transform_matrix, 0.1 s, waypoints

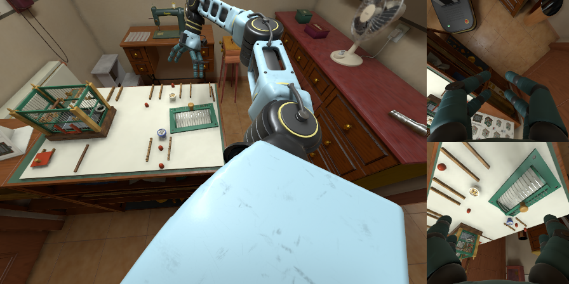R 517 -501 214, 12 43 -89, -99 15 -6, 112, tips 19 -79 123, 19 79 123, -19 79 123, -19 -79 123. L 525 440 353, 0 1 -100, 20 98 1, 23, tips 19 19 131, 19 -19 131, -19 -19 131, -19 20 132. Base. Head -58 57. Camera 91 -59 563, 29 -46 -84, -84 -54 0
right matrix: -0.103 -0.987 0.121 0.517 -0.889 0.146 0.435 -0.501 -0.447 -0.062 -0.892 0.214; gripper: 0.112; thumb: 0.019 -0.079 0.123; index: 0.019 0.079 0.123; middle: -0.019 0.079 0.123; ring: -0.019 -0.079 0.123
left matrix: -0.979 0.203 0.000 0.525 0.203 0.979 0.006 0.440 0.001 0.006 -1.000 0.353; gripper: 0.023; thumb: 0.019 0.019 0.131; index: 0.019 -0.019 0.131; middle: -0.019 -0.019 0.131; ring: -0.019 0.020 0.132
base: 0.000 0.000 0.000
head: -1.004 1.000

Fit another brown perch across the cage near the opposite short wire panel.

right matrix: -0.297 -0.936 0.190 0.507 -0.851 0.350 0.392 -0.538 -0.433 -0.045 -0.900 0.177; index: 0.019 0.080 0.123; ring: -0.019 -0.078 0.124
left matrix: -0.979 0.203 -0.007 0.525 0.203 0.979 0.010 0.440 0.009 0.008 -1.000 0.353; thumb: 0.019 0.020 0.131; middle: -0.019 -0.020 0.131; ring: -0.019 0.020 0.131
head: -0.988 1.000
